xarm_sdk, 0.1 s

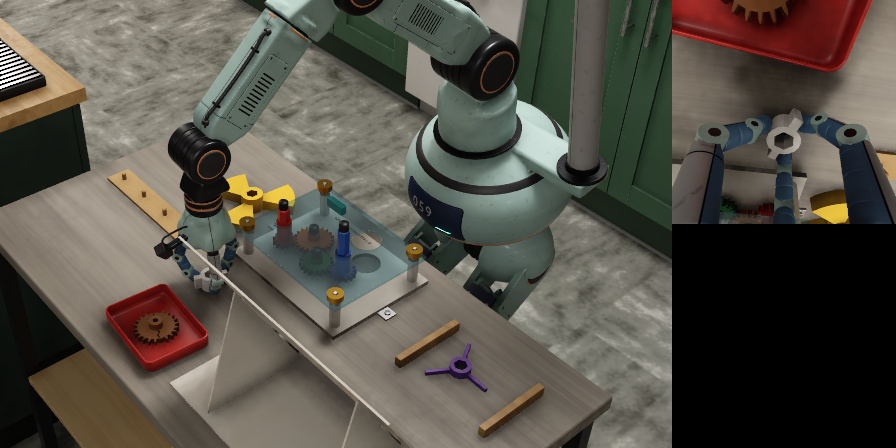R 520 -34 10, -1 0 -100, -36 -93 0, 29, tips 0 -23 146, 19 12 146, -19 11 146. Base. Camera 1171 1030 1115, -51 -59 -63, -77 64 2
arm.set_servo_cartesian([520.5, -34.1, 9.9, -180.0, 0.6, -21.2])
arm.set_gripper_position(173)
arm.move_thumb(0.0, -22.6, 145.7)
arm.move_index(19.5, 11.6, 145.6)
arm.move_middle(-19.1, 11.3, 145.8)
base.move(0.0, 0.0, 0.0)

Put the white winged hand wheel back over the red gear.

arm.set_servo_cartesian([520.5, -34.1, 17.9, -180.0, 0.6, -21.2])
arm.set_gripper_position(84)
arm.move_thumb(0.0, -13.2, 141.8)
arm.move_index(8.2, 4.5, 140.4)
arm.move_middle(-7.9, 4.4, 140.7)
base.move(-0.1, -0.1, 0.0)
